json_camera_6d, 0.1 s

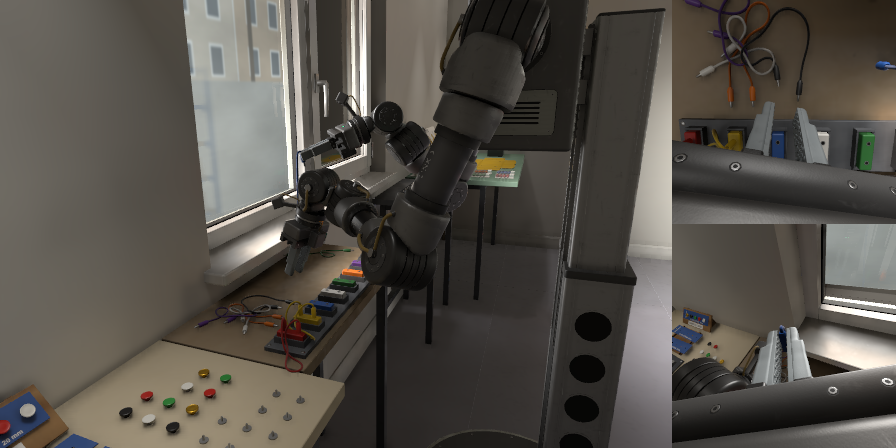R -72 -163 1090, -91 41 -4, -17 -28 94, 8. L -96 102 1077, -29 89 36, 58 -14 81, 22. Base. Camera 1235, -2 -96 -27
{"right": {"position": [-0.072, -0.163, 1.090], "rotation": [-0.373, -0.868, -0.327, -0.173, -0.281, 0.944], "gripper": 0.008}, "left": {"position": [-0.096, 0.102, 1.077], "rotation": [-0.765, -0.438, 0.472, 0.576, -0.136, 0.806], "gripper": 0.022}, "base": [0.000, 0.000, 0.000]}

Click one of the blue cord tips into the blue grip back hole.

{"right": {"position": [-0.071, -0.163, 1.090], "rotation": [-0.373, -0.868, -0.327, -0.172, -0.282, 0.944], "gripper": 0.000}, "left": {"position": [-0.096, 0.102, 1.077], "rotation": [-0.765, -0.437, 0.472, 0.576, -0.136, 0.806], "gripper": 0.022}, "base": [0.000, 0.000, 0.000]}
